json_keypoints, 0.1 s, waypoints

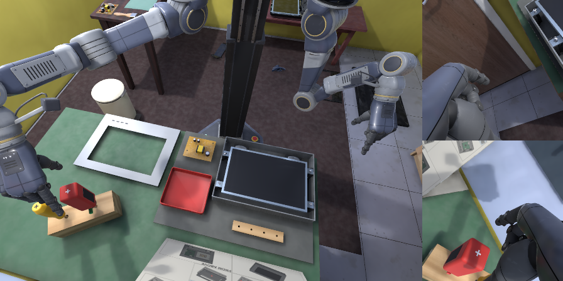R 629 -452 1095, 0 0 -100, 90 44 0, 72, tips 15 -12 123, 16 105 124, 6 43 74, -10 40 66, -21 39 60. L 342 390 975, 0 0 -100, -100 0 0, 72, tips 15 12 123, 15 -106 123, 6 -44 74, -10 -40 66, -21 -39 60. Base. Camera 760 -86 1576, -52 -3 -86, -8 100 1
{"right": {"points": [629.1, -452.0, 1215.2, 588.2, -472.1, 1095.1, 670.5, -432.1, 1095.2], "thumb": [15.4, -12.3, 123.0], "index": [15.7, 105.3, 123.9], "middle": [6.2, 43.2, 74.3], "ring": [-9.7, 40.3, 65.7], "little": [-21.4, 38.8, 59.9]}, "left": {"points": [342.6, 390.2, 1095.2, 296.1, 390.2, 975.3, 388.3, 390.6, 975.0], "thumb": [15.0, 12.5, 122.9], "index": [15.2, -105.8, 123.5], "middle": [6.3, -43.6, 74.2], "ring": [-10.0, -40.1, 66.5], "little": [-21.0, -38.6, 59.7]}, "base": [0.0, 0.0, 0.000]}

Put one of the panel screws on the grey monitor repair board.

{"right": {"points": [623.3, -442.5, 1210.2, 584.3, -461.6, 1090.1, 662.9, -423.4, 1090.2], "thumb": [14.4, -8.3, 124.0], "index": [14.7, 101.3, 124.9], "middle": [6.6, 43.2, 74.7], "ring": [-9.8, 40.3, 65.7], "little": [-21.1, 38.8, 60.0]}, "left": {"points": [344.9, 387.1, 1093.2, 301.5, 386.7, 973.3, 387.4, 386.4, 973.0], "thumb": [15.0, 8.4, 123.9], "index": [15.2, -95.8, 125.5], "middle": [6.3, -43.6, 74.1], "ring": [-10.1, -39.3, 67.6], "little": [-20.7, -38.5, 59.7]}, "base": [0.1, -0.2, 0.000]}
